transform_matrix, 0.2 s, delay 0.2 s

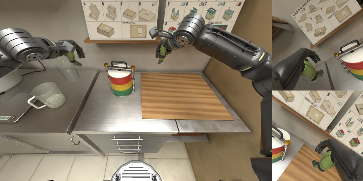R 579 -122 297, 21 11 -97, 98 0 22, 31, tips 15 23 124, 24 70 125, 6 70 125, -10 40 66, -21 39 60. L 536 278 312, 42 -3 -91, -91 0 -42, 32, tips 15 -23 124, 23 -70 125, 6 -70 126, -10 -40 66, -21 -39 59. Base. Head 0 46. Camera 104 1 542, 70 0 -72, 0 -100 0
right matrix: -0.026 0.976 0.214 0.579 0.994 0.002 0.110 -0.122 0.107 0.216 -0.971 0.297; gripper: 0.031; thumb: 0.015 0.023 0.124; index: 0.024 0.070 0.125; middle: 0.006 0.070 0.125; ring: -0.010 0.040 0.066; little: -0.021 0.039 0.060
left matrix: -0.013 -0.907 0.421 0.536 -1.000 0.001 -0.029 0.278 0.026 -0.421 -0.907 0.312; gripper: 0.032; thumb: 0.015 -0.023 0.124; index: 0.023 -0.070 0.125; middle: 0.006 -0.070 0.126; ring: -0.010 -0.040 0.066; little: -0.021 -0.039 0.059
base: 0.000 0.000 0.000
head: 0.000 0.800

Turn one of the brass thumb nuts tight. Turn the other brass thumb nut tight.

right matrix: -0.010 0.937 0.350 0.552 0.999 -0.006 0.046 -0.213 0.045 0.350 -0.936 0.305; gripper: 0.032; thumb: 0.015 0.024 0.124; little: -0.021 0.039 0.059
left matrix: -0.004 -0.900 0.436 0.528 -1.000 -0.001 -0.011 0.283 0.010 -0.436 -0.900 0.314; thumb: 0.016 -0.023 0.124; middle: 0.006 -0.069 0.125
